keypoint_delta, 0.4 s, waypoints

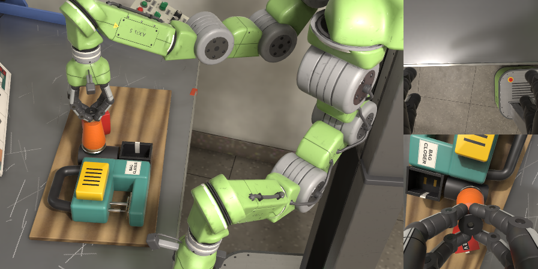R -200 834 1017, 0 100 0, -97 0 -25, 1, tips 18 -10 147, 18 6 145, -18 10 147, -18 -7 145. L 19 921 611, -20 98 1, 11 1 99, 126, tips 18 74 147, 18 -74 147, -18 -74 147, -18 74 147. Base. Camera 1008, 4 66 75, 100 -6 0

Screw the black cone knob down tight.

R499500500506501493496501509t500502499i500503501m500499499r500497501 L501500501499500499499500499 B501500500
